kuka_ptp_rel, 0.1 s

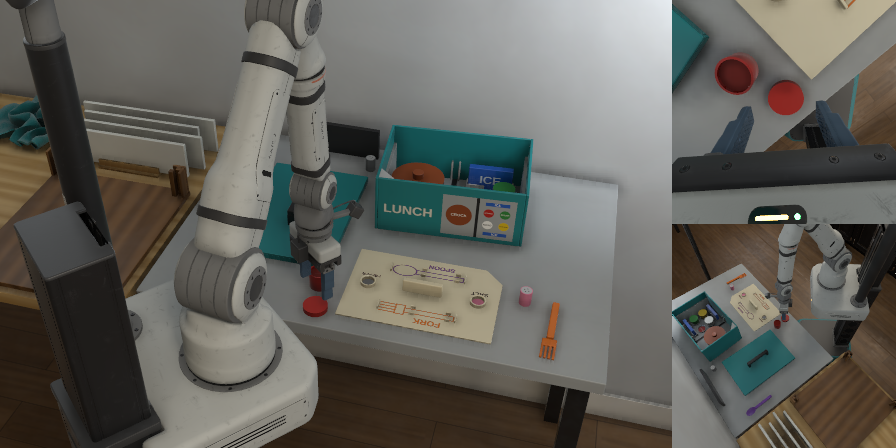R joints -33 31 143 1 6 31, 322 169 67, 0 0 -100, 1 -100 0, 68. Torso joints 562. Base. Camera -305 -898 1177, 42 67 -62, 84 -54 -1

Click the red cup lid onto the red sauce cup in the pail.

PTP_REL {A1 0.05, A2 0.04, A3 0.11, A4 0.42, A5 -0.17, A6 -0.47}
